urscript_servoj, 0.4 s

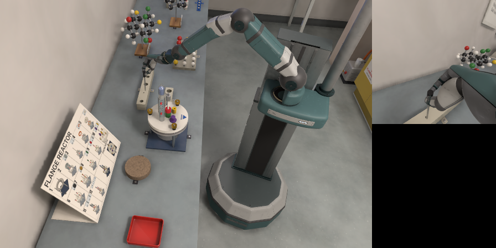R joints 91 47 90 -9 46, 84 -719 199, 43 -38 -82, -59 -81 7, 4, tips 15 32 124, 16 58 125, 7 44 65. Torso joints 700. Base. Camera 1177 -126 1173, -64 -20 -74, -35 93 5
servoj([1.5862, 0.8177, 1.5757, -0.1631, 0.8051])
rq_move(244)
set_thumb([0.015, 0.032, 0.124])
set_index([0.016, 0.058, 0.125])
set_middle([0.007, 0.044, 0.065])
set_torso([0.700])
set_base([0.000, 0.000, 0.0000])

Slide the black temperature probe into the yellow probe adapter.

servoj([1.5563, 0.5941, 1.8361, -0.1940, 0.7977])
rq_move(255)
set_thumb([0.015, 0.038, 0.123])
set_index([0.017, 0.052, 0.124])
set_middle([0.007, 0.045, 0.062])
set_base([0.000, 0.000, -0.0001])
